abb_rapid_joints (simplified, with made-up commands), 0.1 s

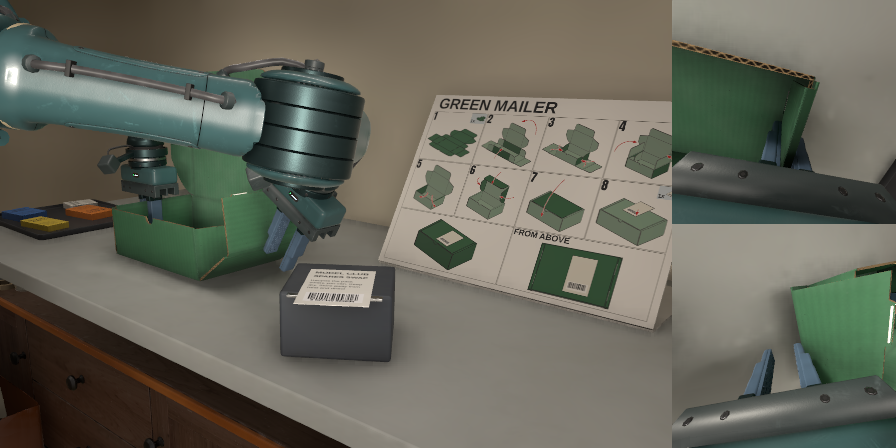R joints 73 54 -81 95 104 -67 36, 481 -188 911, 1 50 -87, 3 87 50, 29. L joints 89 34 -102 92 89 -76 57, 486 141 884, 0 -2 -100, 3 100 -2, 9. Torso joints 396. Base. Camera -121 -818 1159, 73 64 -23, 66 -75 0
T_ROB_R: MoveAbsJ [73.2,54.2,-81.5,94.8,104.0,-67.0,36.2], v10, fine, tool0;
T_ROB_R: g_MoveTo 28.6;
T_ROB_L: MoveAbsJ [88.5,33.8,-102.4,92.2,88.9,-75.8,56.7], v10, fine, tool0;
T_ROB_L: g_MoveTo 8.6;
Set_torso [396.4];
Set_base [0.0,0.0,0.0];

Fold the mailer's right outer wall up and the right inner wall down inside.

T_ROB_R: MoveAbsJ [75.8,50.3,-82.2,96.9,102.7,-66.5,42.3], v300, fine, tool0;
T_ROB_R: g_MoveTo 51.6;
T_ROB_L: MoveAbsJ [88.4,32.6,-102.7,92.0,88.7,-75.8,57.6], v60, fine, tool0;
T_ROB_L: g_MoveTo 4.6;
